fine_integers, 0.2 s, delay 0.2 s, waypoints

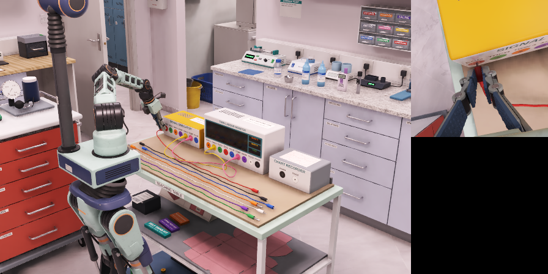R 634 439 74, 42 0 -91, 0 -100 -1, 12. Base. Camera -983 -1633 1036, 64 68 -36, 73 -69 0
63450,43949,7417,-30617,66,-6819,1238,0,0,0

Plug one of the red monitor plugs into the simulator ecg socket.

64739,43915,7530,-30600,-132,-6756,0,-6,15,-3
